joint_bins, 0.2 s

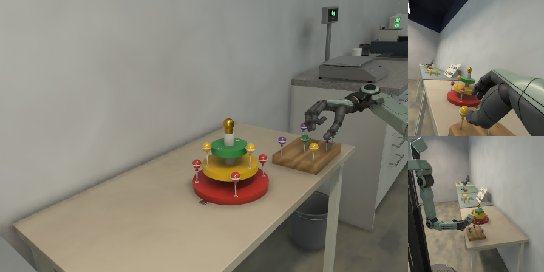R joints 24 -5 107 80 -101 -52, 428 105 137, -9 72 -69, 55 61 57, 41, tips 19 26 149, 31 86 150, 8 86 150, -13 49 79. Torso joints 673. Camera -224 1068 547, 76 -55 -35, -60 -80 -6

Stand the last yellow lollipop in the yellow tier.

133 128 121 133 126 126 90 128 128 128 128 128 128 128 128 128 128 128 128 128
